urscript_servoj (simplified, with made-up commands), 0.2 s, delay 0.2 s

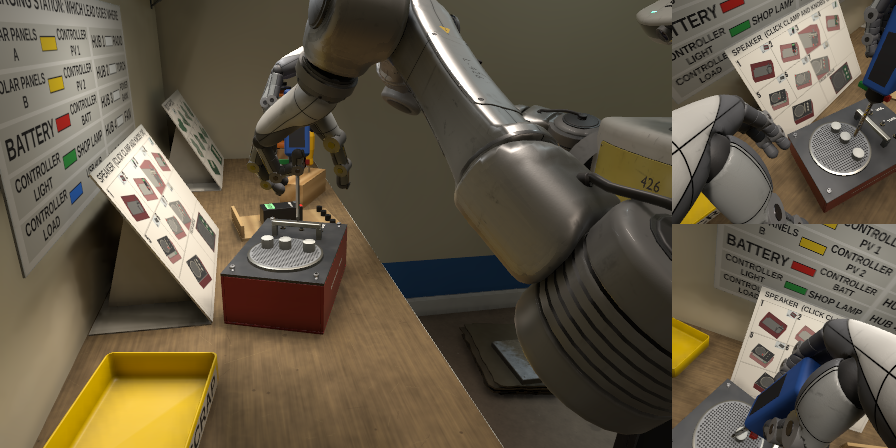R joints 86 65 -45 118 81 -88 76, 625 -159 1138, 0 25 -97, 100 0 0, 35, tips 15 26 134, 24 77 135, 7 78 135, -12 77 131. L joints 83 51 -43 110 90 -84 68, 606 40 1099, -28 -33 -90, -93 33 16, 72, tips 11 -7 134, 26 -95 135, 7 -95 135, -11 -44 71. Torso joints 580. Base. Camera 615 645 1271, -7 -93 -36, -100 6 2
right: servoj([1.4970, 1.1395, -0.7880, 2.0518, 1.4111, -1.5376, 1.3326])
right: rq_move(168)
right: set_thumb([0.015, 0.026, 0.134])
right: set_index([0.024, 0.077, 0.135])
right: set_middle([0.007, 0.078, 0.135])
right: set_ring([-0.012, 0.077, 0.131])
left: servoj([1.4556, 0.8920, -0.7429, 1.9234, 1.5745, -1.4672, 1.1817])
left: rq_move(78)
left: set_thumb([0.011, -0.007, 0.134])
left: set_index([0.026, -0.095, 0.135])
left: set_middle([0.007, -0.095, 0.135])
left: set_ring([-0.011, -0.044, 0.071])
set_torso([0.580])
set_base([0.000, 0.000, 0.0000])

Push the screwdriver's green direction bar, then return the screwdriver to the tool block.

right: servoj([1.4980, 1.1401, -0.7872, 2.0512, 1.4127, -1.5382, 1.3312])
right: rq_move(204)
right: set_thumb([0.021, 0.070, 0.115])
right: set_index([0.023, 0.050, 0.127])
right: set_middle([0.006, 0.064, 0.130])
right: set_ring([-0.011, 0.070, 0.129])
left: servoj([1.4859, 0.8109, -0.7550, 1.8407, 1.5744, -1.4529, 1.2885])
left: rq_move(48)
left: set_thumb([0.010, 0.000, 0.134])
left: set_index([0.026, -0.102, 0.135])
left: set_middle([0.007, -0.102, 0.135])
